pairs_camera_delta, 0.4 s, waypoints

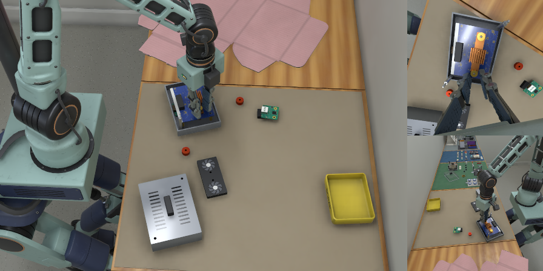R -5 -71 1399, 1 57 82, 76 -54 36, 22. Base. Camera 1176, -1 -57 -82

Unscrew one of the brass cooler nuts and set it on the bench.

position x=-6 y=+2 z=-1 rotation rx=+0.6 ry=+30.4 rz=+44.3 | base forward=+0 left=+0 turn_left=+0.0
